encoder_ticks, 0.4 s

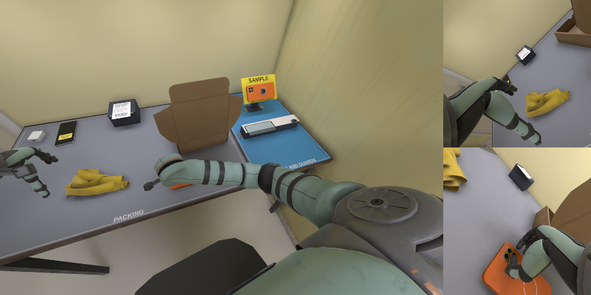R joints 43 19 -53 101 44 -114 108, 468 -26 20, 0 0 -100, 99 -11 0, 8, tips 15 24 90, 15 54 91, 5 36 59. L joints 65 80 -53 129 85 -89 95, 461 242 215, 0 0 -100, -100 0 0, 81, tips 13 10 103, 18 -89 104, 3 -90 105. Torso joints 272. Base. Camera 115 -34 574, 56 -30 -77, -43 -90 4
2540,2264,1443,3202,2550,752,3282,8,15,24,90,15,54,91,5,36,59,2790,2961,1440,3517,3020,1037,3125,81,13,10,103,18,-89,104,3,-90,105,272,0,0,2048

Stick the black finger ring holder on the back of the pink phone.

2512,2335,1531,3338,2656,640,3280,14,14,21,91,14,58,91,5,36,62,2790,2960,1440,3518,3019,1035,3127,81,13,10,103,18,-89,104,3,-89,105,272,0,0,2048
